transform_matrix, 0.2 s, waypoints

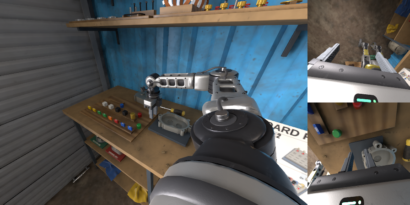R 367 -520 96, 0 0 -100, 0 -100 0, 33. L 340 301 354, 0 0 -100, 0 -100 0, 110. Base. Head -58 32. Camera 87 -76 507, 45 -72 -53, -85 -53 0
right matrix: 1.000 -0.005 -0.001 0.367 -0.005 -1.000 0.000 -0.520 -0.001 0.000 -1.000 0.096; gripper: 0.033
left matrix: 1.000 0.000 0.001 0.340 0.000 -1.000 0.000 0.301 0.001 0.000 -1.000 0.354; gripper: 0.110
base: 0.000 0.000 0.000
head: -1.013 0.559

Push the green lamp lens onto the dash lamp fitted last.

right matrix: 1.000 -0.021 -0.002 0.424 -0.021 -1.000 0.002 -0.464 -0.002 -0.002 -1.000 0.073
left matrix: 1.000 0.000 0.000 0.340 0.000 -1.000 0.000 0.301 0.000 0.000 -1.000 0.354
base: 0.001 0.000 0.000
head: -1.011 0.559
